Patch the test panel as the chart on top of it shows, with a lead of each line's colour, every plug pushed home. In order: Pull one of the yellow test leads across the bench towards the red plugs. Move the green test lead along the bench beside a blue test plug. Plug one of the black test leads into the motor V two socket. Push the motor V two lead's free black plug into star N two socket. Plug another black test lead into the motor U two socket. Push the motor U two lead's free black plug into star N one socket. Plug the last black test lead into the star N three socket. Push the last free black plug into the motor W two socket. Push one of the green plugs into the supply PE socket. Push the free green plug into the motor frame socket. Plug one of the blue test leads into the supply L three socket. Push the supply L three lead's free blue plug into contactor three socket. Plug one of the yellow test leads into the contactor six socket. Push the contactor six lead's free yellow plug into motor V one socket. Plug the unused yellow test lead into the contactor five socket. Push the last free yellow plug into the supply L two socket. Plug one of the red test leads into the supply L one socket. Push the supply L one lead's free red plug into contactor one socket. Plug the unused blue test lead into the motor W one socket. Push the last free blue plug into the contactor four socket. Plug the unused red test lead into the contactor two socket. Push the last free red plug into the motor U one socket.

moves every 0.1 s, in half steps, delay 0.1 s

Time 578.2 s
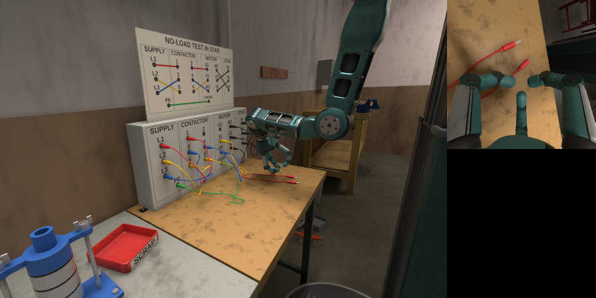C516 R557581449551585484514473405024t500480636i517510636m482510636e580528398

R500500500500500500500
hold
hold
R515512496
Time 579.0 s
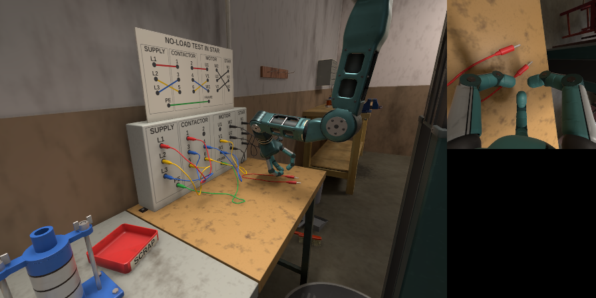C516 R562585448551585484515473405024t500480636i517510636m482510636e583528395

R534530489
R523530493
R513528496
R504524499
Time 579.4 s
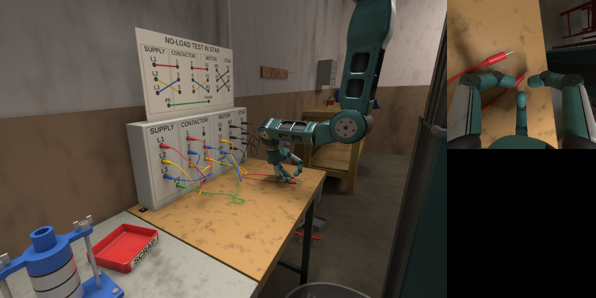C516 R568592445551585484515473405024t500480636i517510636m482510636e587528391

R502520500t500503500i498499500m502499500
R500514502t500505500i496498500m504498500
R500510500t500505500
Rt500504500i496498500m503498501
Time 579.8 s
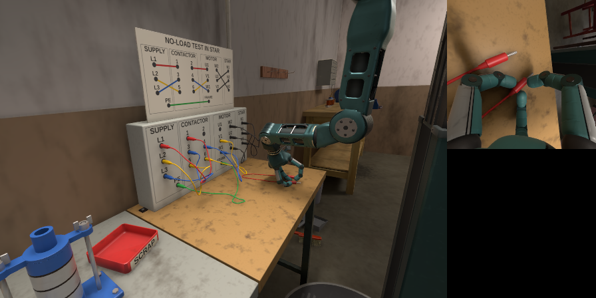C516 R569595445551585484515473405020t500482636i516509636m484509636e587528392

Rt500504500i496498500m503498501
Rt500504500i496498500m503498501
Rt500499500i501500500m504498500
Rt500500499i498499499m502499499
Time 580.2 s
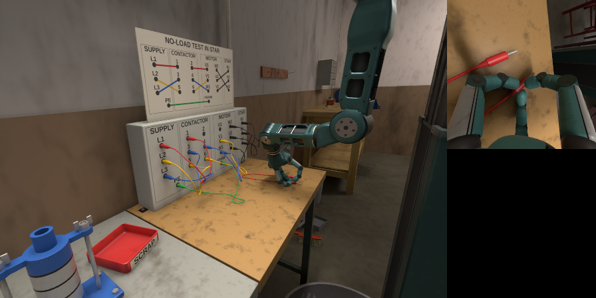C516 R568596445550585484515473405012t500487636i512507636m486508636e587528392

Rt500502498i496498498m504498497
hold
hold
Ri499499500
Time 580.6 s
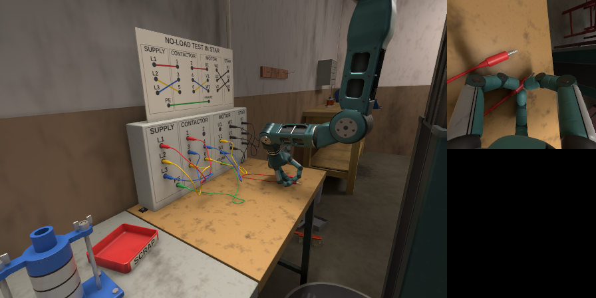C516 R568596445550585484515473405010t500487636i511506635m487508636e587528392

R504504501
R504496501
R504486501
R502476500t500504498i498499500m505496497
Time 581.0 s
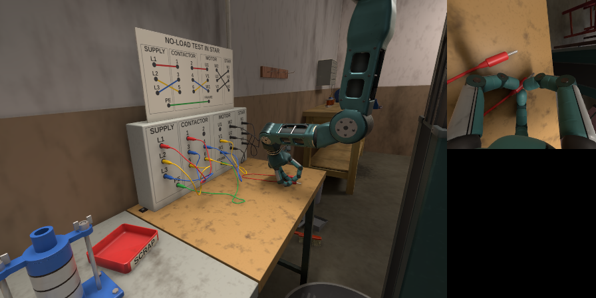C516 R569595445550585484515473405010t500487636i510506635m487508636e588528391

R496466499500502500500m505496497
R490454499500508500500i499499501
R482444502500524498500i500500501m505496496
R471440504499546496500m505496496
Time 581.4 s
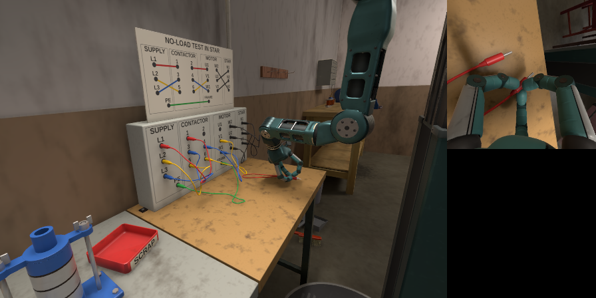C516 R568589445550585483513474404009t500487636i509505635m487508636e588528391

R459442504500560498500t500504497m505495495
R455448502502566502500i499499500m506495495
R454452500510560514500i501500500m505495495
R454456498524546528500m505495495
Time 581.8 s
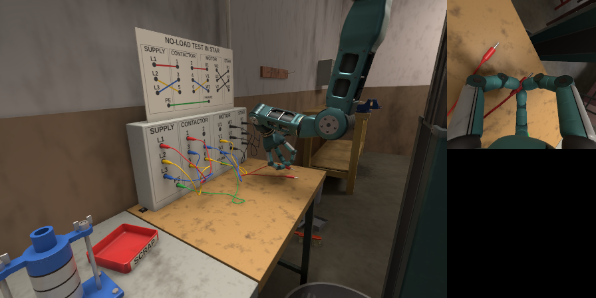C516 R559576445538586465471475408009t500487636i509505635m487508636e578527402

R456460496533536539500m505495495
R456462494532536545500m505495495
R454464496528540548500i499499500m506494495
R452468497520542547500i500500501m505495495
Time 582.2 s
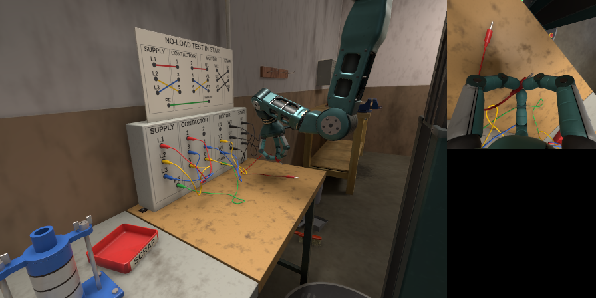C516 R550569445508597477454483413009t500487636i510506635m487508636e582528397

R454470498512544548500m505495496
R456474498504548547500m505495496
R460476499498550546500m505495495
R462478499492552545500m505495495
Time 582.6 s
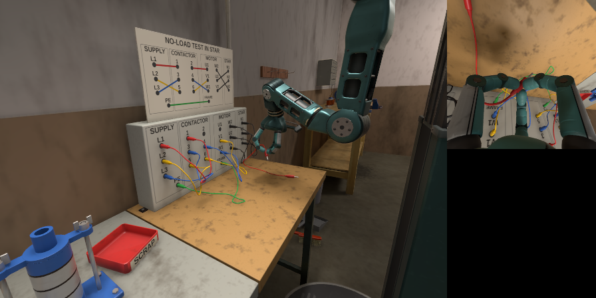C516 R540562445470595491436473429010t500487636i510506636m487508636e587528393

R464480499488552545500m505494495
R466484499482552542500m505494495
R470486500478552539500m505495495
R470486500472552539500m505495495
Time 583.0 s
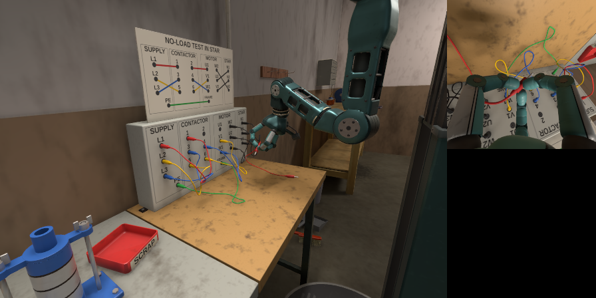C516 R531558445440580500427446458010t500487636i510506636m487508636e590528389

R472486498469550536500m505495496
R472488500465550534500m505494496
R472488500463550531500m505494496
R472490500462548529500m505494496
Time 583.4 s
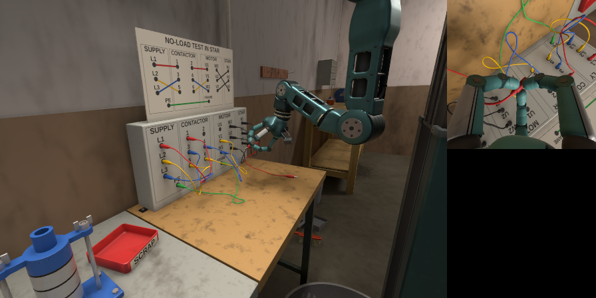C516 R525555445424564510436423498010t500487636i510506636m487508636e591528387

R472488498458546529500m505494495
R472488500454546526500m505494495
R470486500453546522500m505494495
R465486501449544519500m506494495
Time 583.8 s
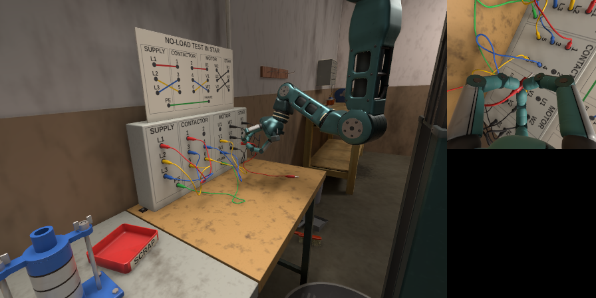C516 R518551445417552522462419545010t500487636i510506636m487508636e591528387

R462484501447542515500t500505496m506493494
R457482504446540511500i499499499m507493494
R449480503447540505500m507493494
R437478505448542495500m506493494
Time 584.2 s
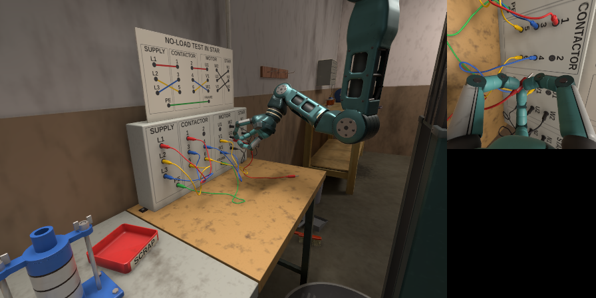C516 R511549445419552527485437576010t500487636i510506636m487508636e588528391

R426476508454544484500i499499500m506493494
R417478513465546473500m506493494
R421482515478542473500i500500501m505494495
R435492515489534480500t500504497i501500501m505495496
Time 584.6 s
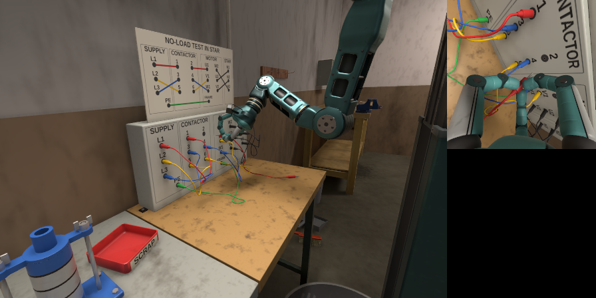C516 R497544447434568532507464593009t500487636i510506636m487508636e577527402

R460498513496522487500m506494495
R483500508m505494495
Rm505494495
Rm505494495
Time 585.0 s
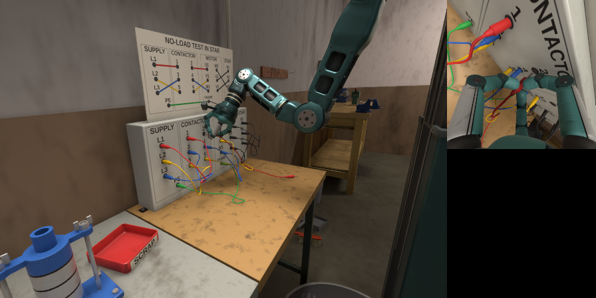C516 R487544450448577538519467593010t500487636i510506636m487508636e567524408

Rm505494495
Rm505494495
Rm505494495
Rm505494495
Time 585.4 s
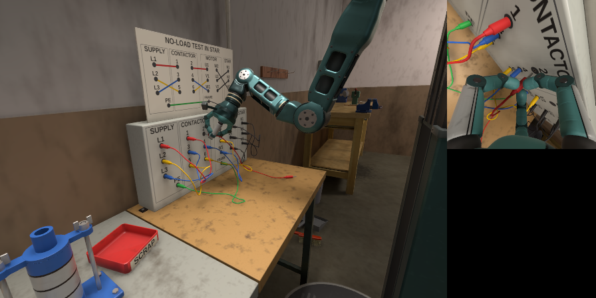C516 R487544450448576538519467593010t500487636i510506636m487508636e567524408

Rm505494495
Rm505494495
Rm505494495
Rm505494495
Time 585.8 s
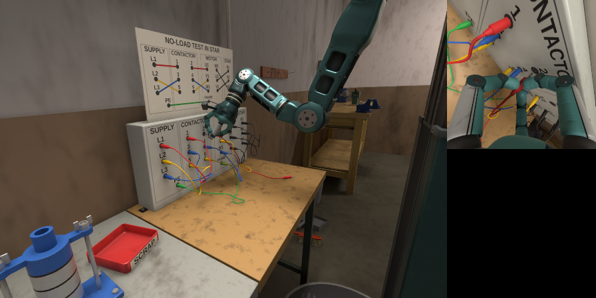C516 R487544450448576538519467593010t500487636i510506636m487508636e567524408

R498502502499502504500m505494495
R495504503499506506500m505494495
R495504505m505494495
R495502503500502502500m505494495
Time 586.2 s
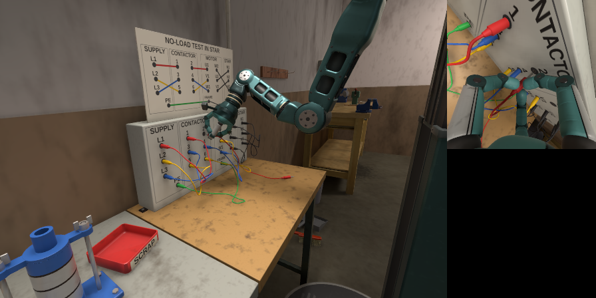C516 R487544450447575539522468592010t500487636i510506636m487508636e568524407

R494500503m505494495
R495500503m505494495
Rm505494495
Rt500505497i499499500m506494495
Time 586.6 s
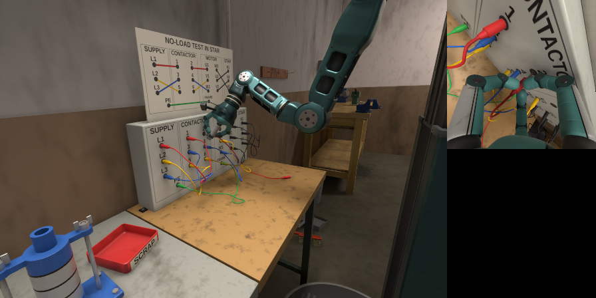C516 R486544451446575539523469592010t500487636i510506636m487508636e567524408

R498500502t500504498i500499500m505494496
Rt500504497m505495496
Rm505494496
Rm505495496
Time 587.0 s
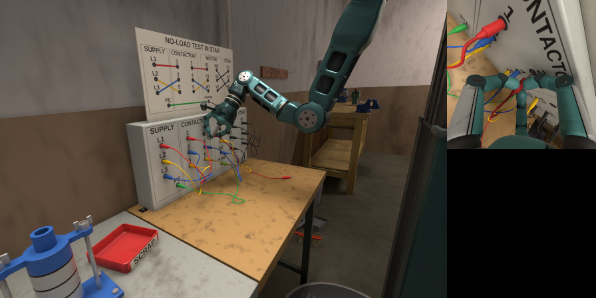C516 R486544451446575539523468592010t500487636i510506636m487508636e567524408

Rm505494496
Rm505494496
Rm505494496
Rm505494496
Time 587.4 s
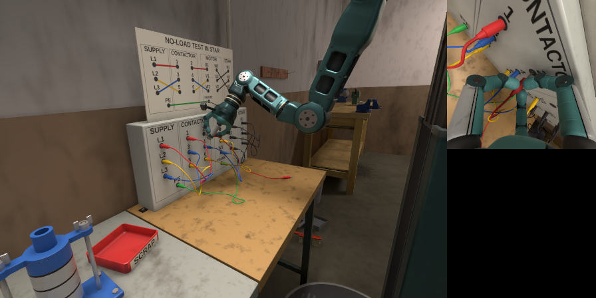C516 R486544451446575539523468592010t500487636i510506636m487508636e567524408

R500498498m505494496
R503496496m505494496
R501494494m505494496
R499494496m505494496
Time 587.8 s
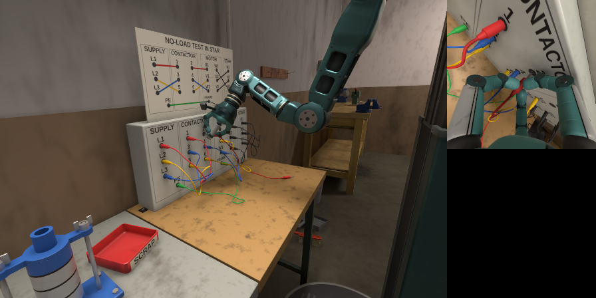C516 R486544451446575539523468592010t500487636i510506636m487508636e567524408

Rm505494496
R498498500m505494496
R498500502m505494496
R495500503m505494496
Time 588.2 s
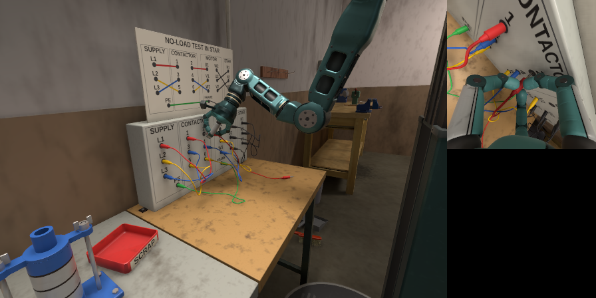C516 R486543450446575539523468592010t500487636i510506636m487508636e567524408

R495500503m505494496
R495498503m505494496
Rm505494496
Rm505494496
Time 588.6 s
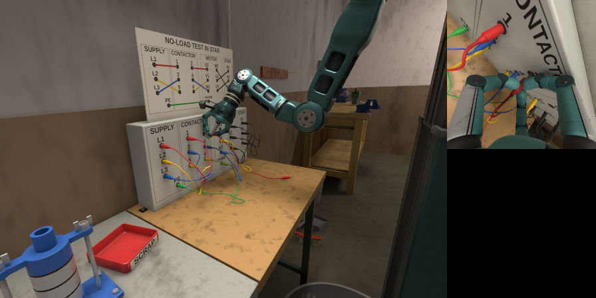C516 R485543451446575539523468592010t500487636i510506636m487508636e566523408

Rt500502499i499499498m503497497
Rm503497497
Rm503497497
Rm503497498
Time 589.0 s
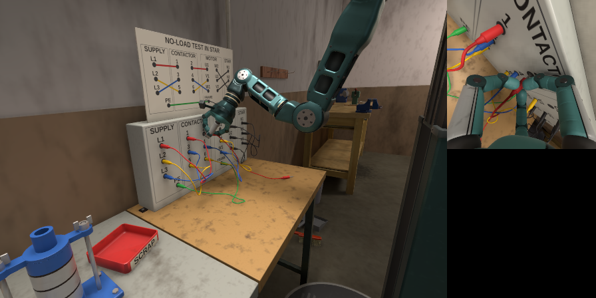C516 R485543451446575539523468592009t500487636i509505635m487508636e566523408

hold
hold
hold
R500500500500496502500t500504498i497499499m505495496
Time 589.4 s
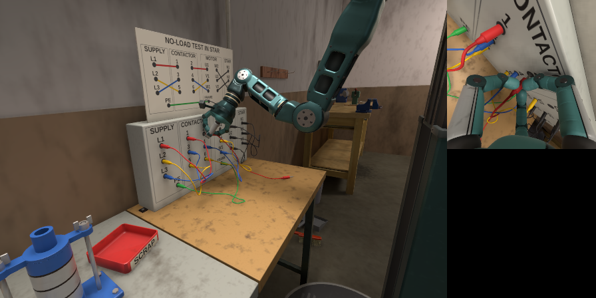C516 R485543451446575539523468592009t500487636i509505634m487508636e566523408

R502502502503492505500t500506496i494497496m508493493
R502502502511494512500m509493493
R500500500515498520500t500507496i495497497m510492493
R500500498521500527500t500509494m512491491
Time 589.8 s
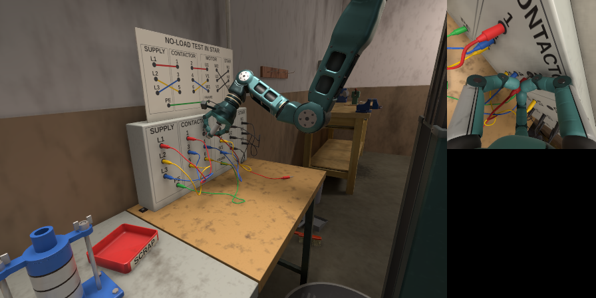C516 R485543451441570540521466591006t500487636i505503632m487508636e570525406

R502500500522500529500t500511493i495497498m514490489
R502500500520500529500t500511492i495497497m515489487
R500498500517500525500m515489486
R500498502507500509500t500511491i496498498m515489486
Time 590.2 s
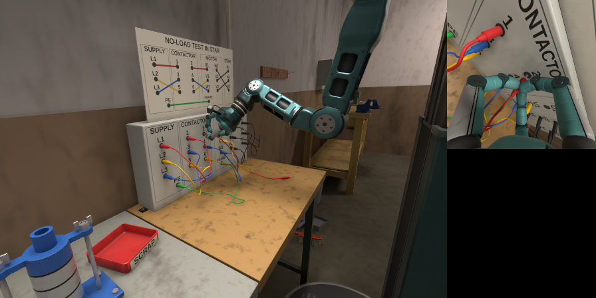C516 R485542451429551549529458586005t500487637i504502631m487508637e579527398

R498498502497500495500m515488486
R498500502t500513490i495497497m517487484
R498500500497500495500t500514488i493496495m519486481
Rt500516487i491495494m520485479
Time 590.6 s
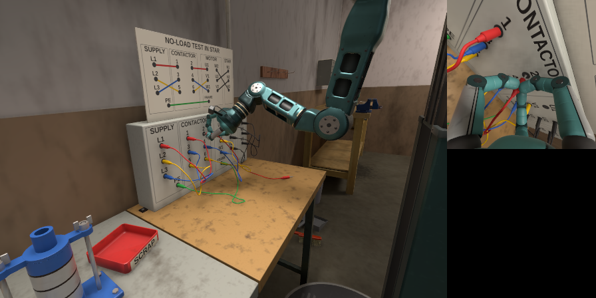C516 R485542452429551549529458586005t500487637i504502631m487508637e578527399

Rm520485479
Ri492496495m520485479
Rm520485478
R500500502i493496496m520485478
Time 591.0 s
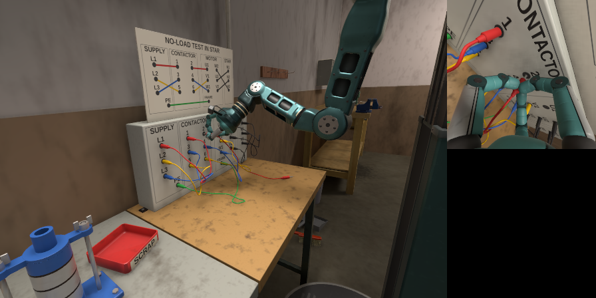C516 R485542451429552548528458586004t500488637i503502631m487508637e578527399

Rm520485478
Rm520485478
Rt499516486i494497497m520484478
Rm520484477
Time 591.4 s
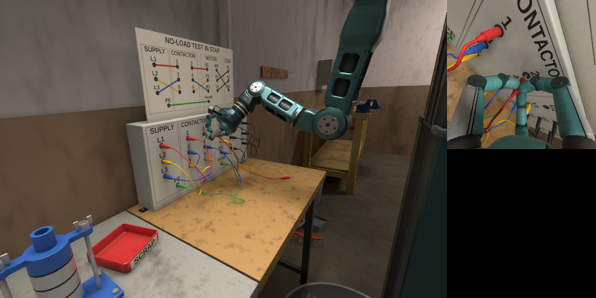C516 R485542452429552548528458586004t500487637i503502631m487508637e578527399

Rt499519483i490495494m524483472
Rt499520482i490494493m524482471
R498498500t499520482m525482471
Rt499520481i490495494m525482470
R498498502t499520481m525482470
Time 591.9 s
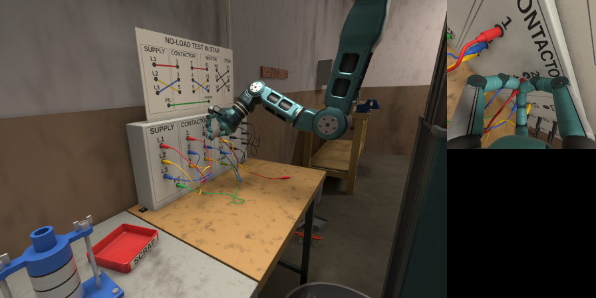C516 R485542451429552548528458586004t500488637i503502631m487508637e578527399

R497498504t499520481i490495495m525482470
Ri491495495m525482469
R495500505t499520481m525482469
Rt499520481i491495496m525482469
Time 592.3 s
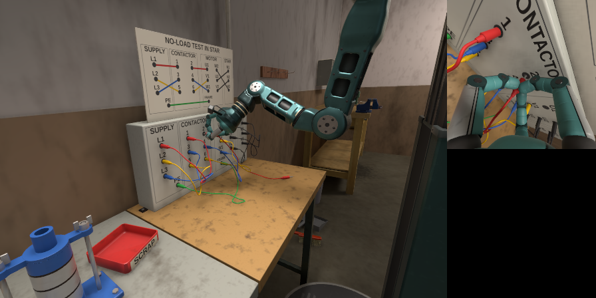C516 R484542452429552548528458586004t500488637i503502631m487508637e578527399

R493500507t499520481i491496497m525482469
R493498507t499520481i492496497m525482469
R493500505t499520480m525482469
R495500503t499520480m525481468
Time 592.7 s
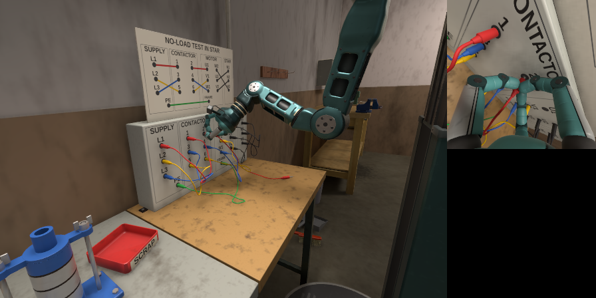C516 R483542453429552548528458586005t500488637i504502632m487508637e577527400

Rt499521480i492496497m525481468
Rt499520480i492496497m525481469
Rt499521479i492496497m525481468
Rt499521479i492496497m525481468
Rt499520479i493497497m525481468
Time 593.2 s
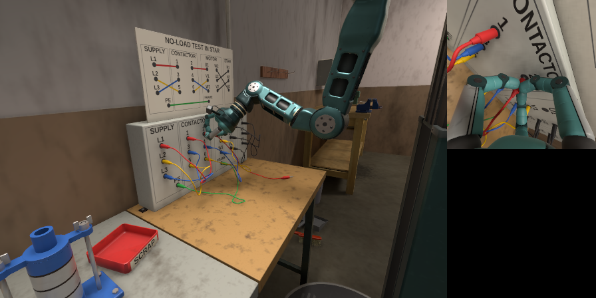C516 R483542453429552548528458586005t500488637i504502632m487508637e577527400

R498498502t499520480i493497498m525481469
Rt500513489i495498499m517487483
Rt500502499i499499500m504497498
R500500502t500499500i501500500m499500500
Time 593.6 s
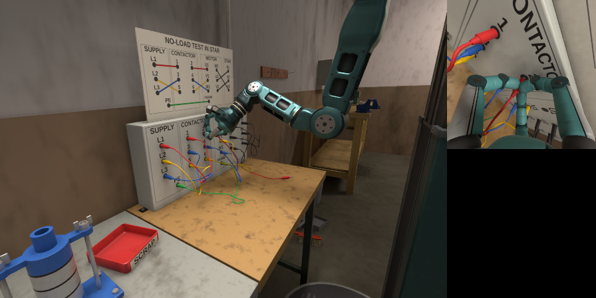C516 R483542453429552548528458586005t500487637i504502632m487508637e576527400

Rt500498500m499501500
Rt500498500i502501500m498501500
Rt500497500i503502500m497502500
Rt500495500i508505502m495503500
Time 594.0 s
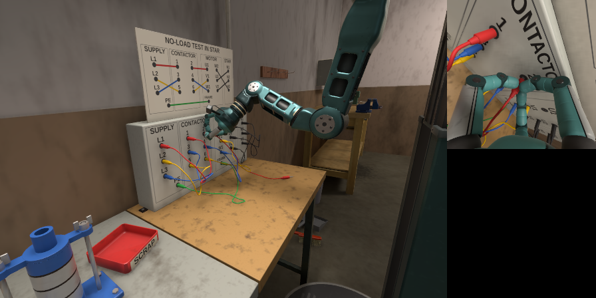C516 R483542453429552548528458586009t500485637i505503632m485509637e576527401

R500500498t500496499i509505503m498501499
Rt500498499i508504503m501500499
Ri505503502
hold
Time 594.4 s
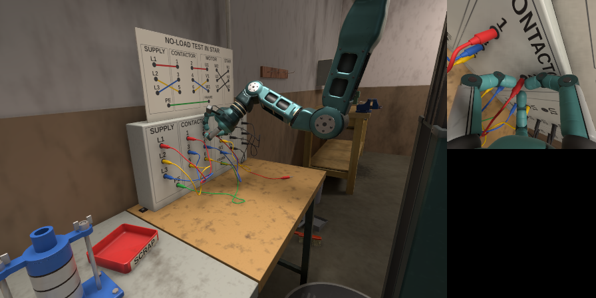C516 R483542453429552548528458586019t500481637i513508635m483510637e576527400

R502502498503500505500i502501501
R507506495507500509500
R516510490512502516500
R520510487514504518500t500505500i497498501m504498500
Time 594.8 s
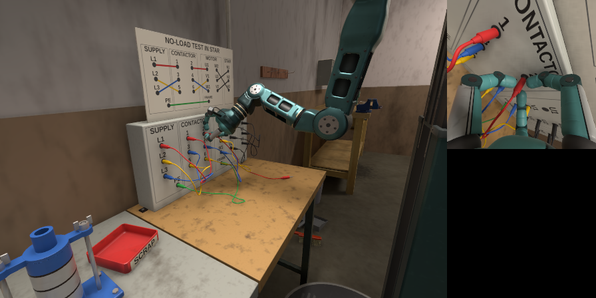C516 R484543452427547550530457585020t500481636i516509636m484509636e578527399

R520510487514504518500
R514506490510502514500t500505500i496498500m504498500
R507504495t500504500i495497500m504497500
Rt500504500i495497500m504498500
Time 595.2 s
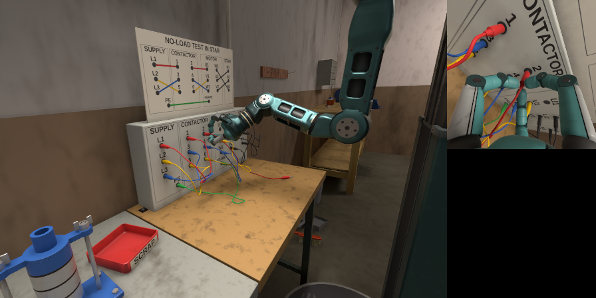C516 R487544450424535555537454581010t500487636i512507637m488507637e587528391

Rt500504500m504497500
R498500502t500504500i495497500m504497500
R495500503t500505500i495497500m504497500
R491500507t500505500m505497500
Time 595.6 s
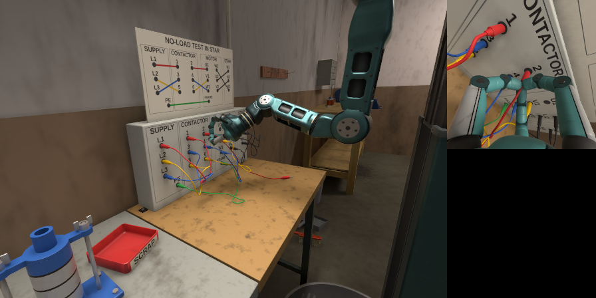C516 R487544450424535555537454581001t500491637i508504637m492505637e587528391

R486500512t500500499i495497499m501499499
R480500515t500500499i495497499
R477500517t500503498i497498497m504498497
R475500519t500511494i490494491m514492490
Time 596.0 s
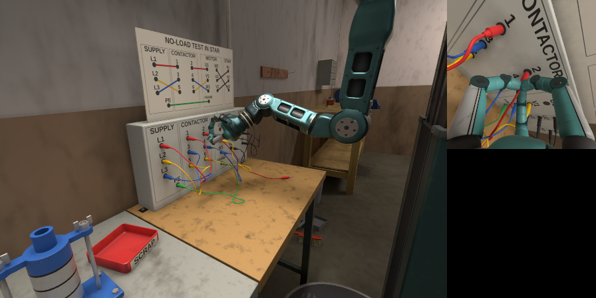C516 R486544450424535555537454581000t500491636i504502636m491505637e586528392

R473500521t500517488i482490482m522487480
R477502517t500519484i478487476m524486475
Rt500518486m523487477
Ri478487477
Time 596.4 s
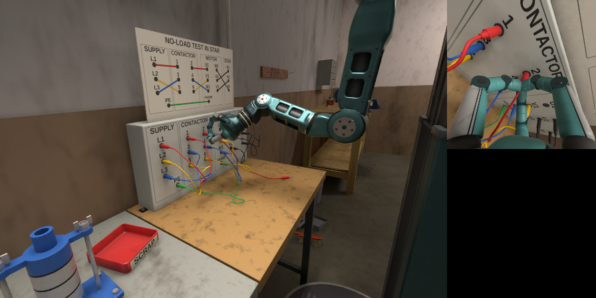C516 R485543451424535555537454581000t500493635i505503635m494503635e585528393

hold
hold
hold
R491502507
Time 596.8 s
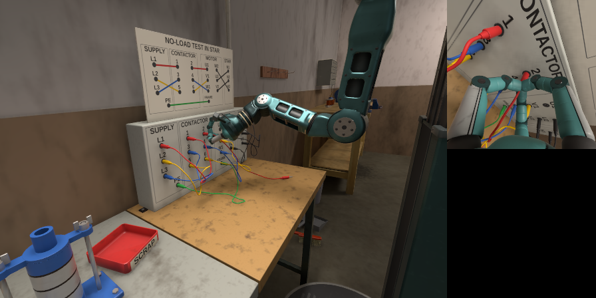C516 R485544451424535555537454581000t500493635i505503635m494503635e585528393

R504504499m522487479
R507504495t500510491i485491485m515491486
R509502493t500497498i500500496m500500496
R511500493500500500500t500487501i511507501m489506501
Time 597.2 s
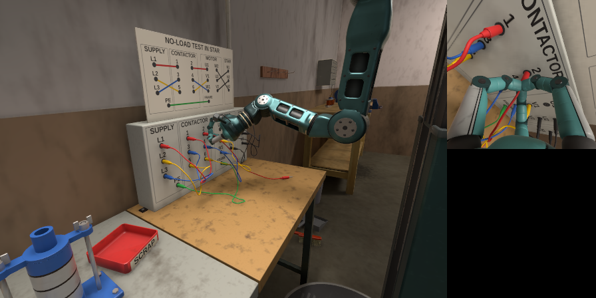C516 R486544451424534555537454580000t500493635i505503636m494503635e586528392

R511502493t500486501i513508501m487507501
R512502489t500487502i512507502m488507502
R509496493t500496501i506503501m495503501
R514490490
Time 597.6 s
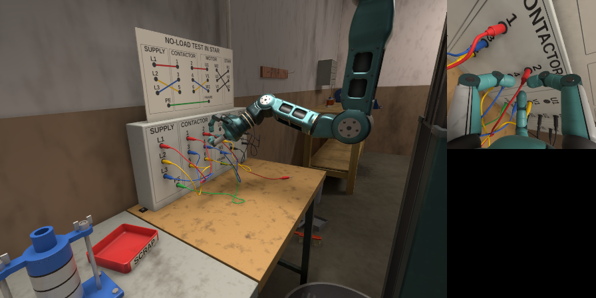C516 R488544450424534555537454580025t500478637i517510637m482511636e588528391

R520482487498500498500
R527470481491500489500t500501499
R531462478487500480500
R532458476483500475500m501500500
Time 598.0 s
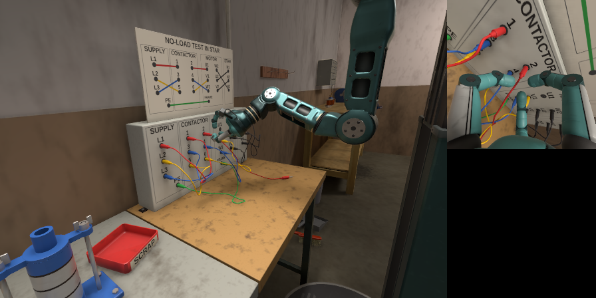C516 R492539446426540553535455582025t500479637i518510637m482511636e590528389

R532460476481500473500
R531460478479500473500
R531462480481500475500
R520476487488500482500
